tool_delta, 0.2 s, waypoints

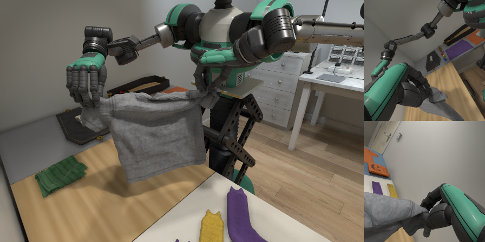R -221 208 472, 1 90 -43, 4 -43 -90, 0, tips 16 43 122, 20 57 125, 4 58 124, -13 53 122, -27 56 110. L 65 208 547, -25 94 21, 74 33 -59, 0, tips 15 -44 122, 22 -57 126, 4 -54 124, -12 -51 122, -28 -53 109. Base. Camera 1330, -2 50 87, 100 5 0

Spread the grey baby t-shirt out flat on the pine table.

R513516518499502496500t501508497i500492497m500498499r500500500l500501500 L507504509498498496500t502489496i499510496m499502499r500500500l500500500
